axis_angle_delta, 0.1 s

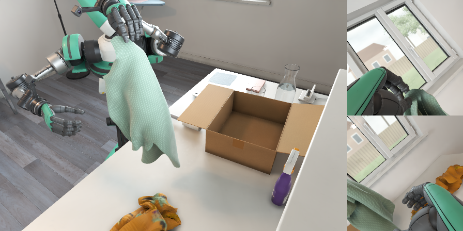R 616 -116 345, 3 97 -25, 100 -3 0, 51, tips 15 14 125, 21 80 125, 4 80 125, -12 81 122, -28 83 109. L 650 98 613, 67 25 -70, -66 -24 -71, 0, tips 17 -44 122, 22 -59 126, 4 -53 123, -13 -51 122, -28 -53 109. Camera 1343 129 852, -79 10 -60, 16 99 -5

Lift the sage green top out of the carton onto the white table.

right position: 0.0 0.8 -0.4; rotation: -0.08 0.10 -0.99 4.0; gripper: 5.2; thumb: 0.0 0.0 0.0; index: 0.0 0.1 0.0; middle: 0.0 0.0 0.0; ring: 0.0 0.0 0.0; little: 0.0 0.0 0.0
left position: 0.0 0.0 0.0; thumb: 0.2 -2.1 -1.1; index: -0.3 1.7 -0.7; middle: 0.1 0.3 -0.2; ring: 0.0 0.0 0.0; little: 0.0 0.0 0.0
